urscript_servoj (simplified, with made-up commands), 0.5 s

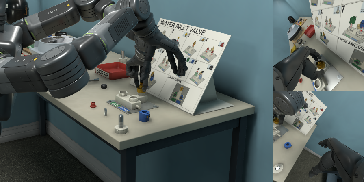R joints 118 53 -84 102 -91 76 -151, 533 -206 201, 0 0 -100, 92 38 0, 96, tips 15 -12 123, 21 106 124, 4 106 125, -13 107 122, -28 104 102. L joints 123 5 -121 73 108 -106 154, 533 105 67, 0 0 -100, 14 -99 0, 40, tips 15 -19 124, 24 -74 125, 6 -75 125, -10 -41 66, -22 -40 59. Torso joints 196. Camera 261 -1452 564, 15 94 -31, 99 -16 1
right: servoj([2.0674, 0.9232, -1.4657, 1.7791, -1.5868, 1.3292, -2.6309])
right: rq_move(0)
right: set_thumb([0.015, -0.012, 0.123])
right: set_index([0.021, 0.106, 0.124])
right: set_middle([0.004, 0.106, 0.125])
right: set_ring([-0.013, 0.107, 0.122])
right: set_little([-0.028, 0.104, 0.102])
left: servoj([2.1412, 0.0851, -2.1166, 1.2770, 1.8766, -1.8465, 2.6942])
left: rq_move(148)
left: set_thumb([0.015, -0.019, 0.124])
left: set_index([0.024, -0.074, 0.125])
left: set_middle([0.006, -0.075, 0.125])
left: set_ring([-0.010, -0.041, 0.066])
left: set_little([-0.022, -0.040, 0.059])
set_torso([0.196])

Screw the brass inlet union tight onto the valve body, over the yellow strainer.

right: servoj([2.0690, 0.9238, -1.4645, 1.7794, -1.5855, 1.3304, -2.6307])
left: servoj([2.0947, 0.0480, -2.1435, 1.1454, 1.9863, -1.8973, 2.8435])
left: set_ring([-0.010, -0.041, 0.067])
left: set_little([-0.021, -0.040, 0.059])
